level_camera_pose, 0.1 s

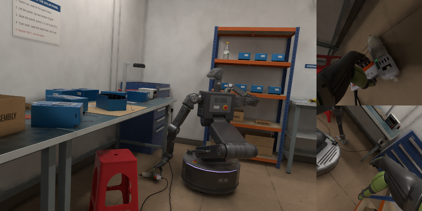R 694 249 2559, 0 100 -1, -100 0 -4, 96, tips 15 -12 123, 21 106 124, 4 106 125, -13 107 122, -28 104 102. L 54 918 2092, 2 95 -30, 100 0 8, 50, tips 15 -14 124, 21 -80 125, 4 -79 125, -13 -79 121, -27 -76 109. Base. Camera 965, 1 12 99, 100 -7 0
R673562890500600499400500496096t500500500i500500500m500500500r500500500l500500500 L513730773502595470600500508050t500500500i500500500m500500500r500500500l500500500 B500500500

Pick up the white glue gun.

L513730773502595470600500508035t501482497i500510499m500507499r500503500l500501500
